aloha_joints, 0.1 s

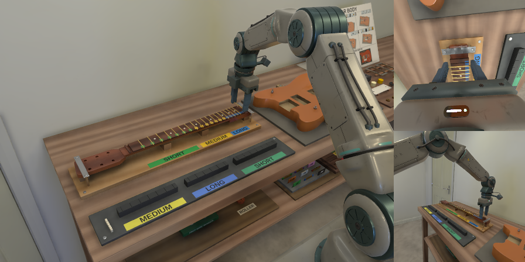R joints 18 51 0 69 0 60 -108, 671 -194 69, 1 0 -100, -100 0 -1, 54. Torso joints 547. Base. Camera -45 468 650, 67 -45 -59, -54 -84 3
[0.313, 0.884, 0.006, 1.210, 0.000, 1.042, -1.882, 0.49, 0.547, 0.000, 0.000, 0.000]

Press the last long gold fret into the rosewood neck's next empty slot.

[0.313, 0.896, 0.008, 1.219, -0.001, 1.018, -1.882, 0.40, 0.547, 0.000, 0.000, 0.000]
